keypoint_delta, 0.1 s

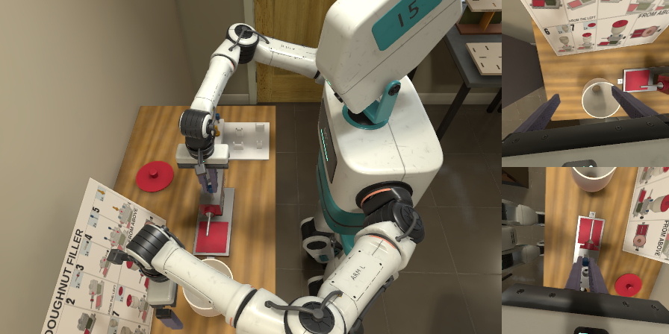R -151 844 565, 0 100 0, -100 0 5, 15. L -200 827 259, 0 100 0, -3 0 100, 128. Base. Camera 1864, -3 80 60, 100 4 0

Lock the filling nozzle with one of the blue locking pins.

R501512501485499500514499499 L500500500 B500500500
